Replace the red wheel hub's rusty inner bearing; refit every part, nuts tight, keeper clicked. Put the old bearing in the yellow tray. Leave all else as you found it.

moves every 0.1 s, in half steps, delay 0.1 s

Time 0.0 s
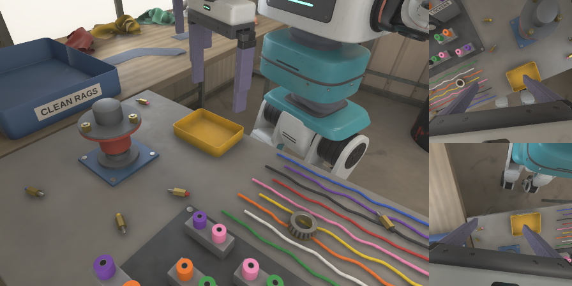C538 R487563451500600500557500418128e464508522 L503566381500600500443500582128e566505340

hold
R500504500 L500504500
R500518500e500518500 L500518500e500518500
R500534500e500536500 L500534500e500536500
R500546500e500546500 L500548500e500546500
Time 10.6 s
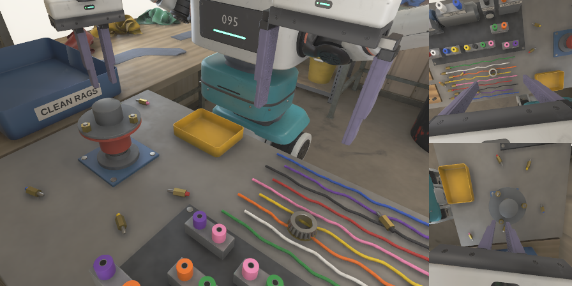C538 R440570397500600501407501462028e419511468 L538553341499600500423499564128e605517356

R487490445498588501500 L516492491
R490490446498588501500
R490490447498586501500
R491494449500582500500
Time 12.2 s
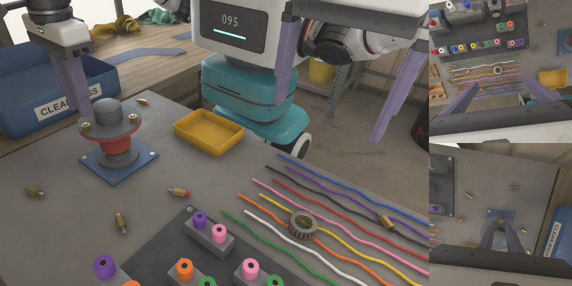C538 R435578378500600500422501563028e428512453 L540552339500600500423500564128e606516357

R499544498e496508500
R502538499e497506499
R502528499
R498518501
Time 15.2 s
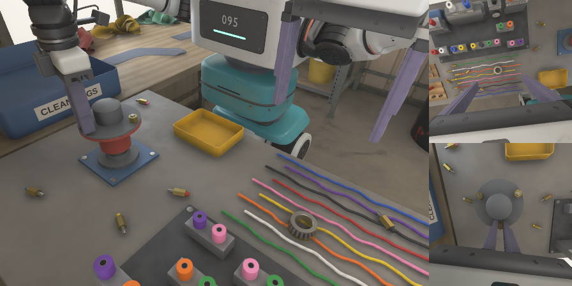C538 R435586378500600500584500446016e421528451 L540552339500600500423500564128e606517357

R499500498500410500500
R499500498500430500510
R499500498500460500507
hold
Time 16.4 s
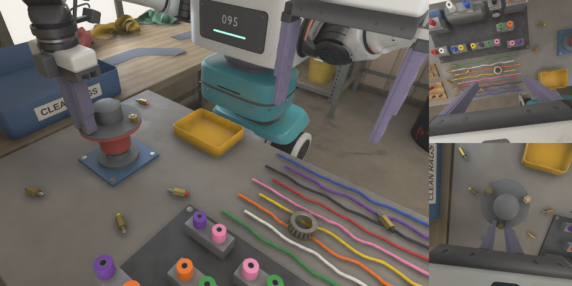C538 R435586378500600500569500428023e421526451 L540552339500600500423500564128e606516357

R500500500500610500500
R498500501500612500500
R500500500500612500500
R500500500500610500500e505484502
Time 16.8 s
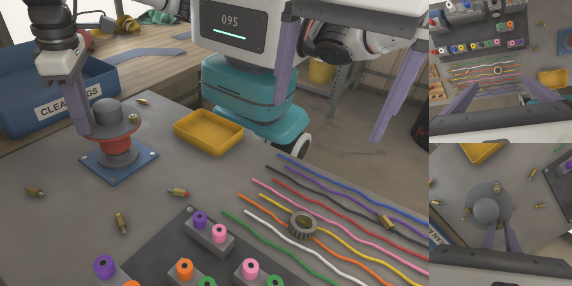C538 R435586378500600500482500402023e422524452 L540552339500600500423500564128e606516357

R500498500500610500500
R500500500500612500500
R500500500500612500500
R502500499499610498500e508482503
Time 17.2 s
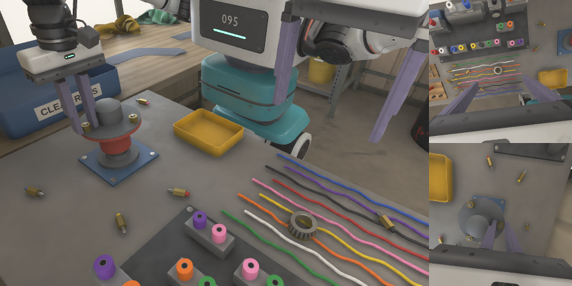C538 R435586378500600500421500439023e423521452 L540552339500600500423500564128e606516357

R500500500500610500500
R500500500500612500500
R500500500500612500500
R500500500500610500500
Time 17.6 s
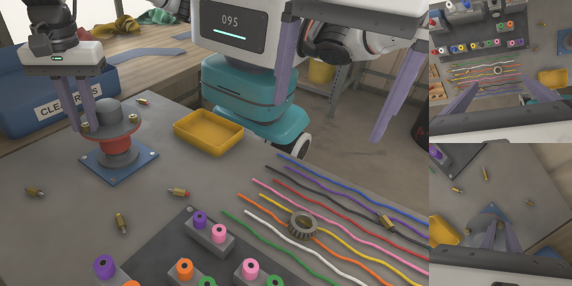C538 R435586378500600500404500528023e425517453 L540552339500600500423500564128e606516357

R500500500500610500500
R500500500500612500500e513476501
R500500500500612500500
R500500500500610500500
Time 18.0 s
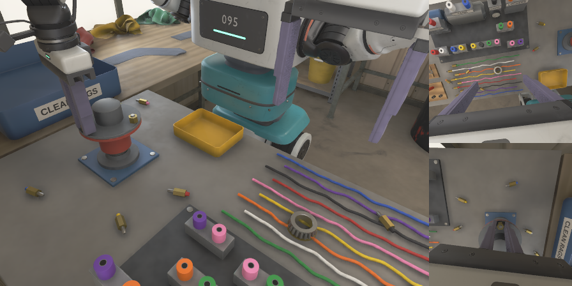C538 R435586378500600500447501585023e427513453 L540552339500600500423500564128e606516357

R500500500500610500500
R500498500502608499500
R500500500502600499500
R500500500500584500500
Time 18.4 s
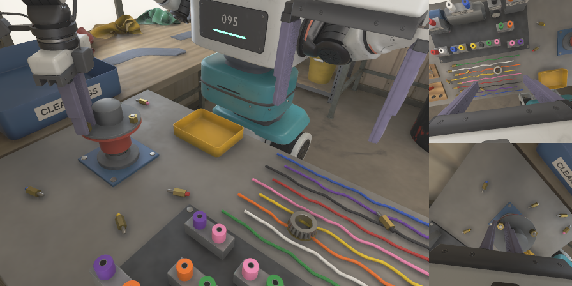C538 R435586378501600500526500597023e430509452 L540552339500600500423500564128e606516357

R500500500500550500500e513486501
hold
hold
R499500503500500500477
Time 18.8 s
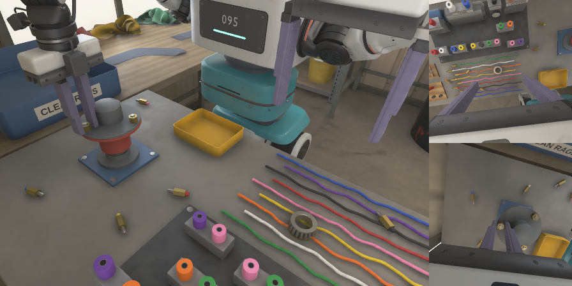C538 R435586378501600500554500584023e432507452 L540552339500600500423500564128e606516357

hold
R500500500
hold
hold
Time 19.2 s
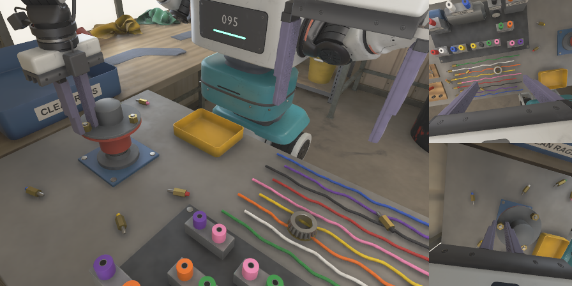C538 R435586378501600500554500584017e432507453 L540552339500600500423500564128e606516357

hold
hold
hold
R500500500500468500500
R500500500500436500500
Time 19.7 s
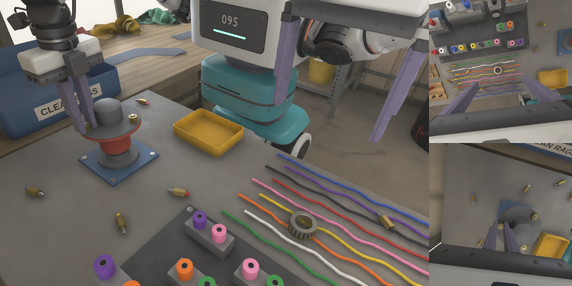C538 R435586378501600500546500589016e431508453 L540552339500600500423500564128e606516357

R500500500500412500500
R500500500498398501500
R500500500498390501500
R500500500500388500500
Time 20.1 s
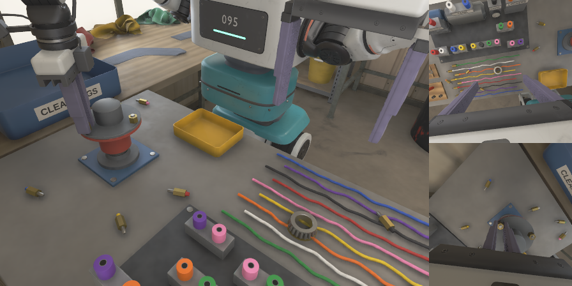C538 R435586378500600500475500597016e428512453 L540552339500600500423500564128e606516357

R500500500500388500500
R500500500500390500500e491514499
R500500500500390500500
R500500500498388501500
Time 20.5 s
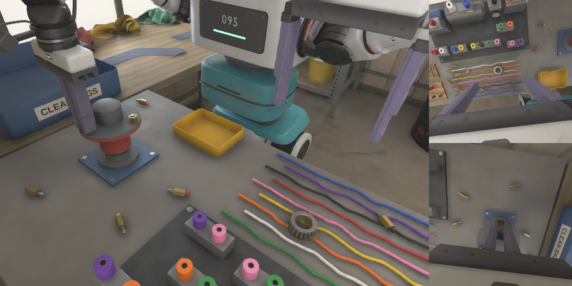C538 R435586378500600500411500546016e426516452 L540552339500600500423500564128e606516357

R500500500498388501500
R500500500500390500500
R500500500500390500500
R500500500500388500500e494510502
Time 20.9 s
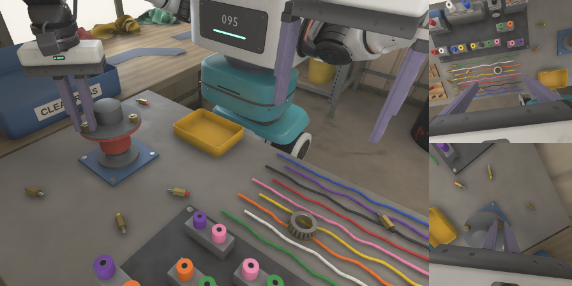C538 R435586378500600500406500465016e423520452 L540552339500600500423500564128e606516357

R500500500500388500500
R500500500500390500500
R500500500500390500500
R500500500500388500500
